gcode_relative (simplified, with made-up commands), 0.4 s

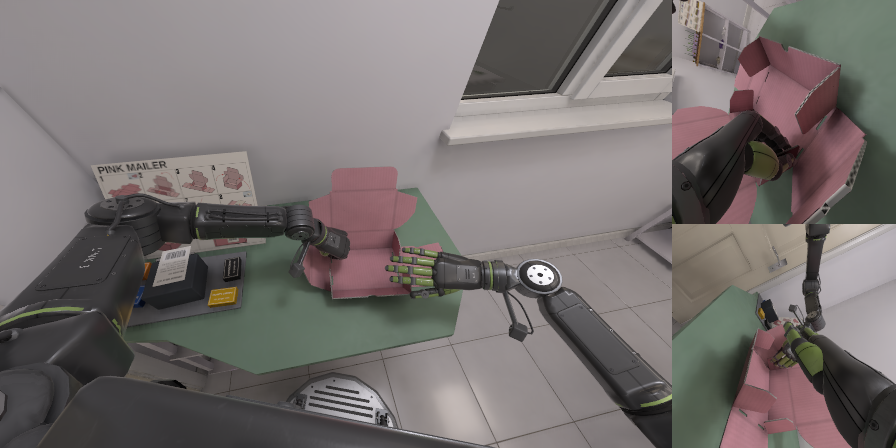R 393 -149 898, 38 51 -77, -26 86 44, 29, tips 55 104 74, 27 143 97, 4 153 102, -17 144 98, -40 123 85. L 475 82 827, 36 21 -91, -4 98 21, 0, tips 16 -40 123, 20 -54 125, 4 -50 124, -12 -48 120, -27 -51 110. Base. Head 9 49. Camera 99 10 1405, 65 10 -75, 15 -99 0

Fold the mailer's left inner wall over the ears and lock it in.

T2 G91 G1 X-6.4 Y-0.3 Z-11.1 A-0.1 B-0.8 C0.1 S0.2
T2 M100 (thumb) -0.5 -1.1 -0.6
T2 M100 (index) -0.1 -2.3 1.9
T2 M100 (middle) -0.9 -0.8 0.6
